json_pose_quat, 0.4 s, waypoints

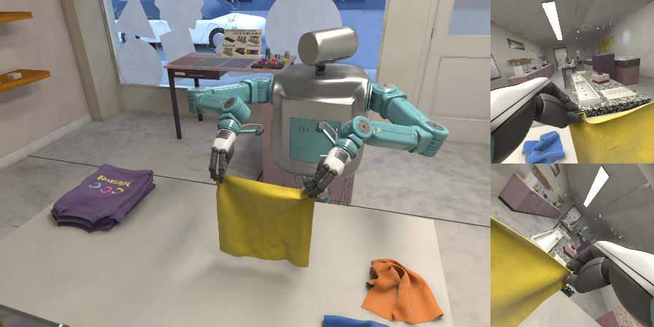R 685 -182 1113, 41 -5 -91, 91 1 41, 0, tips 18 47 122, 25 55 125, 5 49 122. L 686 71 1113, 38 -53 -76, -92 -21 -32, 0, tips 15 -42 125, 21 -49 125, 4 -46 126. Base. Camera 1457 180 1618, -82 -30 -48, -32 95 -4
{"right": {"position": [0.685, -0.182, 1.113], "rotation": [0.167, 0.691, 0.691, 0.131], "gripper": 0.000, "thumb": [0.018, 0.047, 0.122], "index": [0.025, 0.055, 0.125], "middle": [0.005, 0.049, 0.122]}, "left": {"position": [0.686, 0.071, 1.113], "rotation": [0.077, 0.701, -0.622, 0.340], "gripper": 0.000, "thumb": [0.015, -0.042, 0.125], "index": [0.021, -0.049, 0.125], "middle": [0.004, -0.046, 0.126]}, "base": [0.000, 0.000, 0.000]}

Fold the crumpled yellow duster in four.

{"right": {"position": [0.693, -0.186, 1.083], "rotation": [0.170, 0.690, 0.691, 0.132], "thumb": [0.019, 0.071, 0.108], "index": [0.019, 0.036, 0.115], "middle": [0.005, 0.044, 0.119]}, "left": {"position": [0.694, 0.069, 1.083], "rotation": [0.078, 0.703, -0.619, 0.341], "thumb": [0.020, -0.077, 0.106], "index": [0.018, -0.025, 0.113], "middle": [0.005, -0.034, 0.118]}}
